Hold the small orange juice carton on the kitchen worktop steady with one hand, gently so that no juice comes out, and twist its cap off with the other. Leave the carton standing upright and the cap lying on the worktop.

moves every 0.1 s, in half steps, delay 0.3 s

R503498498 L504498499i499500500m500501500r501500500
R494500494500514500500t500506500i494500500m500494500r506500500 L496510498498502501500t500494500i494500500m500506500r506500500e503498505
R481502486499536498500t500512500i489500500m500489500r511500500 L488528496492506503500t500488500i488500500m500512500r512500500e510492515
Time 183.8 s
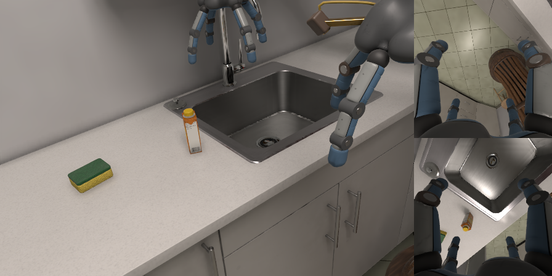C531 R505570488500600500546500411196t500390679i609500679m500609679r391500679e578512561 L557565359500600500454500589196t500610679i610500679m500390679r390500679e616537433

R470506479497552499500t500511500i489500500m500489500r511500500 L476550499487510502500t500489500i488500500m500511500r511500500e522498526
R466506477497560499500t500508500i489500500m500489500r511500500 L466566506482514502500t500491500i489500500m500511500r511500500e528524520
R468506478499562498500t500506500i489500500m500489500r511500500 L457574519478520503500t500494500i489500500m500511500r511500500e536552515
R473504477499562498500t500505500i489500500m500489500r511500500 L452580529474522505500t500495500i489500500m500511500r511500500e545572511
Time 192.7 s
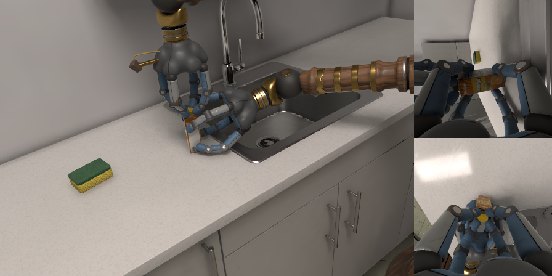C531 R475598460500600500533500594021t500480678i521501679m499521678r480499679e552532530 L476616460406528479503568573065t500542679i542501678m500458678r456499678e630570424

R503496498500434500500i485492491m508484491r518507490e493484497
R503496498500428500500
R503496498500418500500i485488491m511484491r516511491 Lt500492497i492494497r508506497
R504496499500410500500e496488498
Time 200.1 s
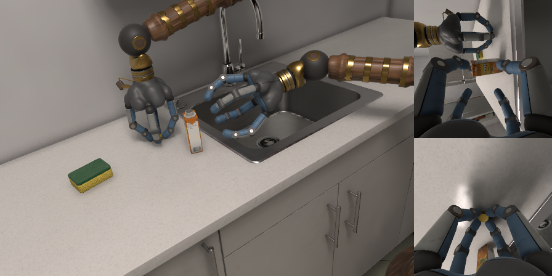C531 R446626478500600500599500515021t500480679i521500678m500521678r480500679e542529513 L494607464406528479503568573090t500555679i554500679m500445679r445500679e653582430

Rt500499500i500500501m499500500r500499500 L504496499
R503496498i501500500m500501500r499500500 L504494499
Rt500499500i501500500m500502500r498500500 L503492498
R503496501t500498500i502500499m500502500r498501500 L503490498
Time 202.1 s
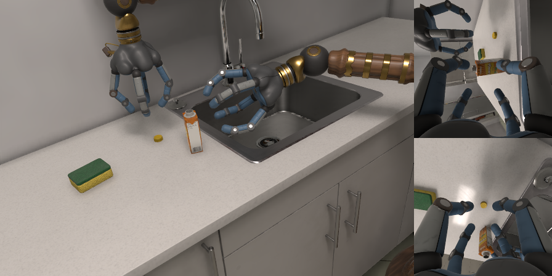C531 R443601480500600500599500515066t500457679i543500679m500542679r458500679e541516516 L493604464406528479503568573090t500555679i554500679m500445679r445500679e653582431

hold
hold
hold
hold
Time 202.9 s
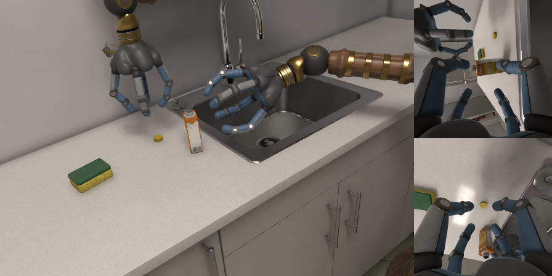C531 R443601480500600500599500515066t500457679i543500679m500542679r458500679e541516516 L494604464406528479503568573090t500555679i554500679m500445679r445500679e653582431

done
